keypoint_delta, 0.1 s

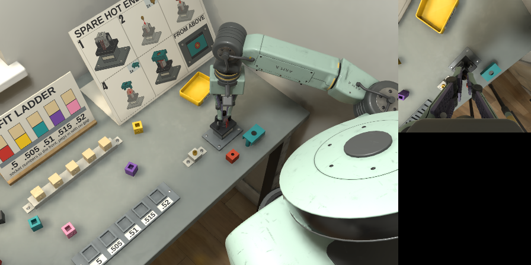R 69 1004 763, 0 100 0, 100 0 -2, 10. Base. Camera 1919, 0 82 57, 100 0 0

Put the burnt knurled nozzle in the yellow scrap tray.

R500499501512500489488500511
